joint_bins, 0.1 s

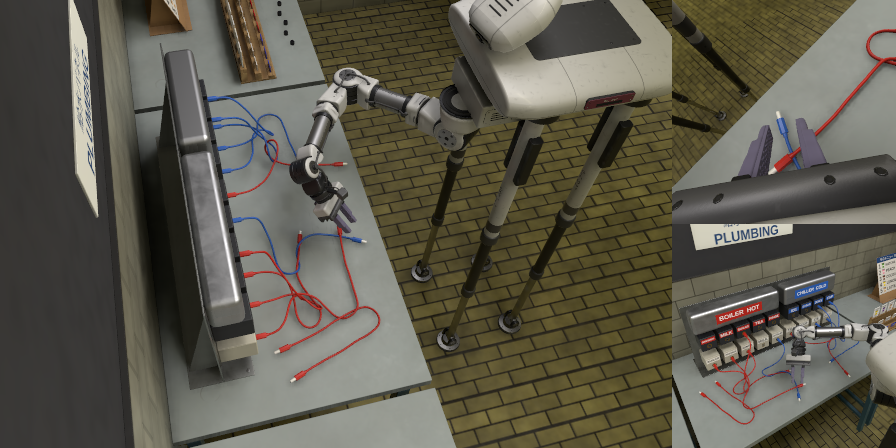R joints 52 85 -90 113 -56 86 -83, 583 121 88, -50 38 -78, 60 80 1, 30. Torso joints 663. Base. Camera 936 1148 1640, -17 -55 -82, -97 25 3

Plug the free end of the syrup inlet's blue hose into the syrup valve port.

125 126 125 126 125 130 121 70 128 128 128 128
